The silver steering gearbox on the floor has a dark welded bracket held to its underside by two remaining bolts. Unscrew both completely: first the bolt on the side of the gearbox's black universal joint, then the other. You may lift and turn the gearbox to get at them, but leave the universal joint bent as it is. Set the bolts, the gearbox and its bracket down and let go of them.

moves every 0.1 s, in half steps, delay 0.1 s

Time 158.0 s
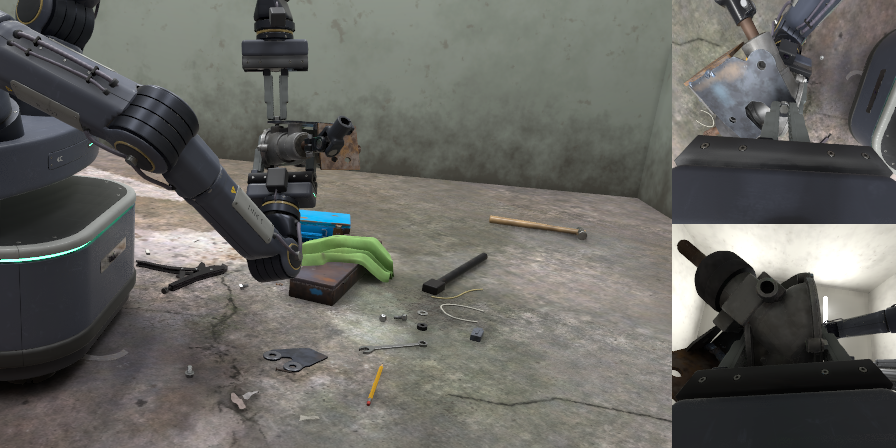C517 R484548554499426567403516516077e445537477 L479541551511597478402508485011e414439591

L498498498487396522500
L498498498487394524500
L498498498489402522500
L498498498494438512500
L498498498498480504500
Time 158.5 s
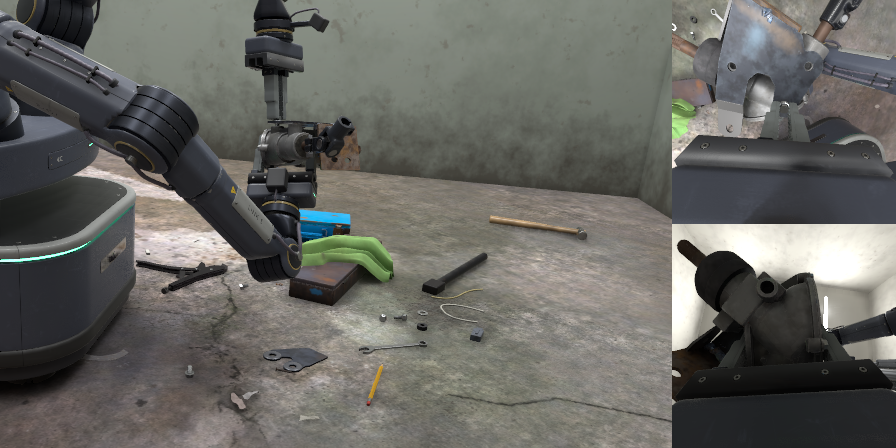C517 R484548554499426567402516516077e445537477 L479541550512597478453486413011e411438581

hold
hold
L498500500500500498510
hold
L498498500500502500500
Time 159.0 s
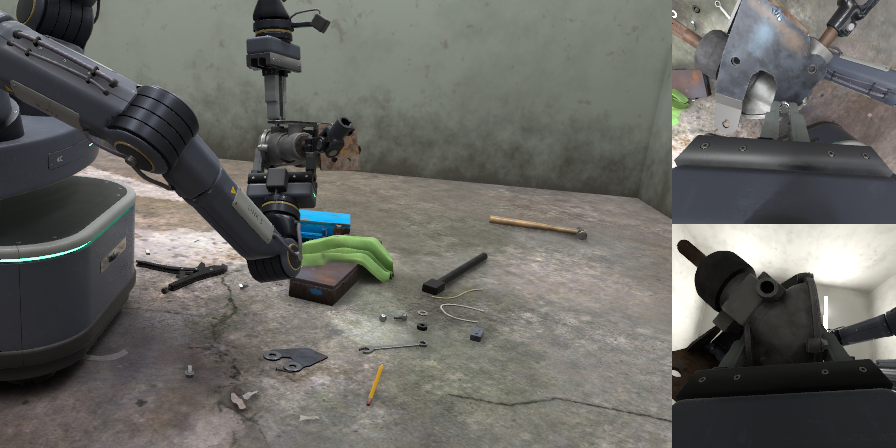C517 R484549554499426567403516516077e445537477 L479541550512597479457486411011e411437580

hold
hold
hold
L500498500500508498500
L500498500504544490500
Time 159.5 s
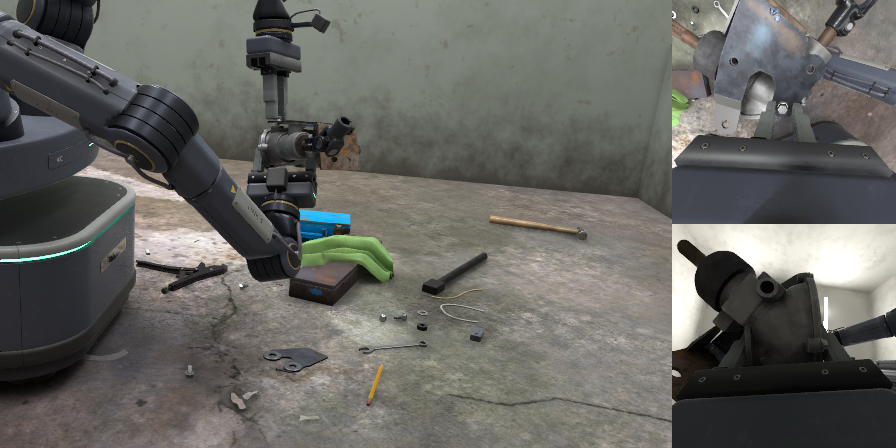C517 R484548555499426567403515516077e445536476 L479541550512597478456485411021e411438580

L500498500511582480500
L498498500513598476500
L498498500513604476500e517506542
L498498500511604478500
L500498500511604478500
